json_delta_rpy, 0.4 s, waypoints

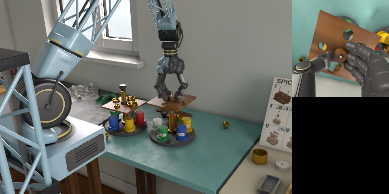R 702 -2 208, 0 0 -100, -29 96 0, 26, tips 0 -25 176, 30 19 178, 0 25 179, -30 21 178. Camera -401 -733 713, 73 58 -36, 61 -79 -5

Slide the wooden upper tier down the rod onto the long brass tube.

{"arm": {"position": {"x": 0.2, "y": 0.4, "z": -8.3}, "rotation": {"roll": 0.0, "pitch": -0.1, "yaw": 0.0}, "grip": 0.07, "thumb": {"thumb_x": 0.0, "thumb_y": 3.4, "thumb_z": -1.2}, "index": {"index_x": 0.0, "index_y": -0.3, "index_z": 0.1}, "middle": {"middle_x": 0.0, "middle_y": -4.6, "middle_z": -1.1}, "ring": {"ring_x": 0.0, "ring_y": -0.4, "ring_z": 0.1}}}
